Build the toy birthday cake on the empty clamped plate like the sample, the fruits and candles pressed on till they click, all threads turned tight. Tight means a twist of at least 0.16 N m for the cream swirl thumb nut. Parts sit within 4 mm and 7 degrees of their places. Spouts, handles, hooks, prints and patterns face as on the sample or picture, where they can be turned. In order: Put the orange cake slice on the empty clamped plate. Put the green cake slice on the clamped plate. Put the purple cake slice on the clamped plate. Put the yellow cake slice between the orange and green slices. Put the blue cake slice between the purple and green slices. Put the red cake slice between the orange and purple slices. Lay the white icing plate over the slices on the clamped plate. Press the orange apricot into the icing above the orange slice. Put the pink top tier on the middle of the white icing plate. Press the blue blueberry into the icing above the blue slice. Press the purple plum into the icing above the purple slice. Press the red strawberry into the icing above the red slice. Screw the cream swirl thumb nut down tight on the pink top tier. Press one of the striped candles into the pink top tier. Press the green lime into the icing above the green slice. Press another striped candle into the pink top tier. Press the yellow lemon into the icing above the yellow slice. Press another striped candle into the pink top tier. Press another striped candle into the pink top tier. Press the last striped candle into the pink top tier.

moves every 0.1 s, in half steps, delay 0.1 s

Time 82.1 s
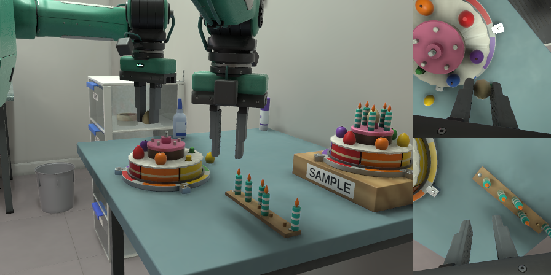C513 R512541403500600500598500480026e482465317 L472538452499600499410499544022e455485544

R552514462500468500500 L539488444501460498500e525486438
R528514482498482499500 L522504472498476499500
R509512496 L507512493
R499506502 L499510502
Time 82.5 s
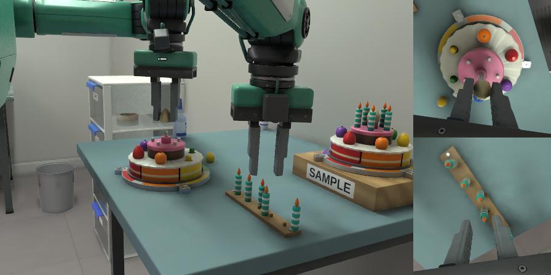C513 R524545394500600500600500503026e480468315 L482535440499600500401499516022e461483531

Re502492504
hold
R497498501
hold
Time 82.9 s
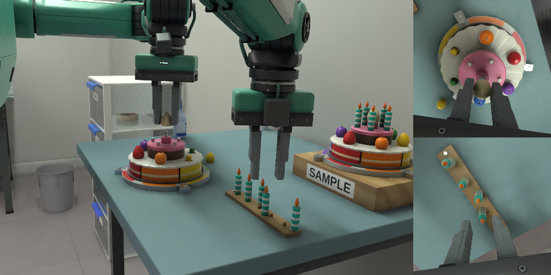C513 R525546394500600499600500504026e480467315 L482536440499600499401499515022e461484531

hold
L496498502
L496498502
hold
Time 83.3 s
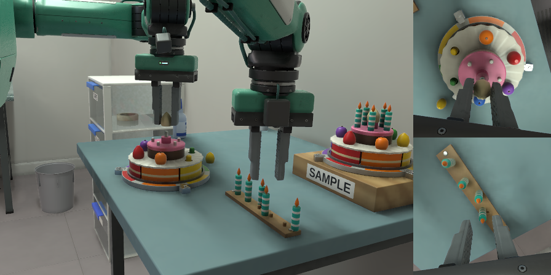C513 R525546394500600499600500504026e481467315 L482536440499600499401499515022e461484531

hold
L498506503
L496514502
L497516501
L497514501
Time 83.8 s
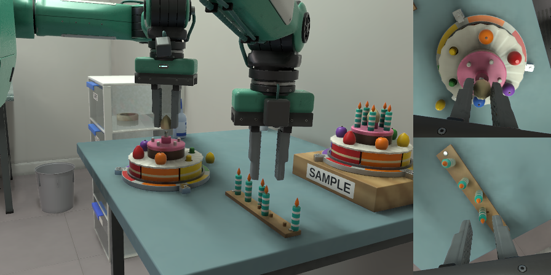C513 R525546394500600499600500504026e481467315 L481539440499600499401499515022e461485531

L497510501
L497508501
L497510501
L499506502
